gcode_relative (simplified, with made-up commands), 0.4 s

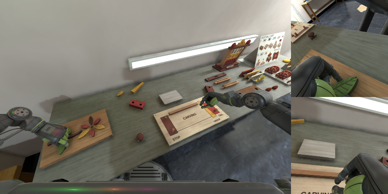R 437 -336 866, -2 38 -93, 100 4 -1, 0, tips 15 38 124, 16 56 126, 6 43 74, -10 40 66, -21 39 60. L 244 432 782, -19 -1 -98, 10 99 -3, 17, tips 17 -24 124, 15 -67 126, 7 -45 63, -10 -43 56, -22 -42 51. Base. Head 0 49. Camera 98 0 1328, 66 0 -75, 0 -100 0

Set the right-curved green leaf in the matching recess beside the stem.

T2 G91 G1 X0.5 Y-0.3 Z3.0 A0.0 B0.0 C0.0 S15.4
T2 M100 (thumb) -0.4 18.1 4.0
T2 M100 (index) -2.7 -19.5 5.3
